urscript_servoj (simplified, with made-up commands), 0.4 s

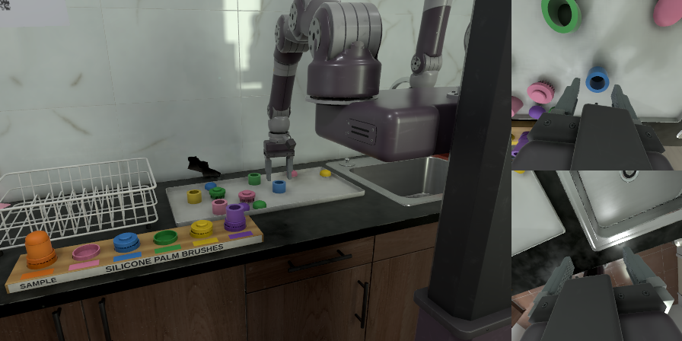R joints 12 8 52 114 -6 -1 6, 327 -246 200, 13 -3 -99, -21 -98 0, 94. L joints -10 73 13 64 0 29 0, 532 106 61, 0 0 -100, -17 -99 0, 60. Torso joints 917. Base. Camera -492 554 451, 89 -32 -31, -34 -94 -2
right: servoj([0.2115, 0.1409, 0.9027, 1.9844, -0.0985, -0.0162, 0.0966])
right: rq_move(0)
left: servoj([-0.1730, 1.2738, 0.2264, 1.1241, 0.0005, 0.5133, 0.0047])
left: rq_move(91)
set_torso([0.917])
set_base([0.000, 0.000, 0.0000])

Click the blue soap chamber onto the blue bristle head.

right: servoj([0.2120, 0.1408, 0.9027, 1.9853, -0.0990, -0.0170, 0.0966])
left: servoj([-0.1733, 1.3752, 0.2101, 1.0372, 0.0004, 0.5136, 0.0054])
set_base([0.000, 0.000, 0.0001])
